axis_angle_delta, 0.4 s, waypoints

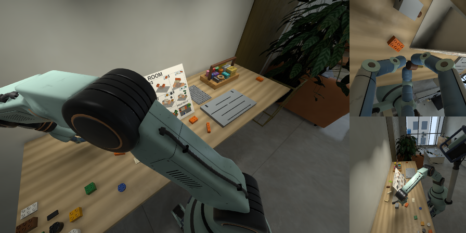R 451 259 1093, -1 -47 -88, -12 -88 47, 12, tips 0 -12 145, 14 7 145, -14 6 145. Base. Head -36 49. Camera 35 164 1529, 53 -39 -75, -59 -80 0

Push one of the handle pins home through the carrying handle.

position: -5.5 -12.5 4.0; rotation: 0.21 -0.94 0.28 2.6; gripper: 0.0; thumb: 0.0 -0.1 0.0; index: -0.4 0.0 -0.1; middle: 0.4 0.0 -0.1
base: 0.0 0.0 0.0
head: 0.1 0.0
